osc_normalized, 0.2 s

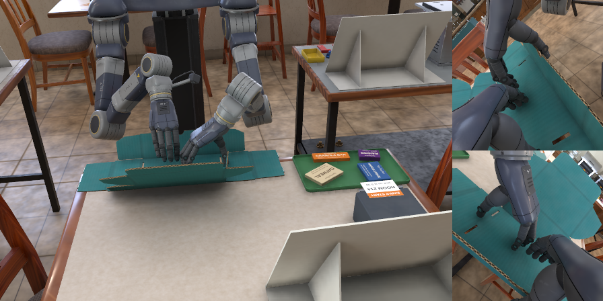R 454 -30 794, 2 0 -100, 99 10 2, 80, tips 15 0 124, 21 94 125, 4 94 125, -13 95 122, -27 95 107. L 507 60 773, 2 3 -100, 1 100 3, 90, tips 15 6 124, 21 -99 126, 3 -100 125, -13 -100 122, -28 -100 105. Base. Camera 1588 30 1428, -86 7 -50, 10 99 -4

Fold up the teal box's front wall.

[0.001, -0.008, -0.071, -0.015, 0.140, 0.023, -0.29, -0.003, 0.008, 0.000, 0.000, 0.000, 0.000, 0.000, 0.000, 0.000, 0.000, 0.000, 0.000, 0.000, 0.000, 0.000, 0.000, 0.000, 0.000, 0.000, 0.000, 0.000, -0.98, 0.000, 0.000, 0.000, 0.000, 0.000, 0.000, 0.000, 0.000, 0.000, 0.000, 0.000, 0.000, 0.000, 0.000, 0.000, 0.000, 0.000, 0.000]
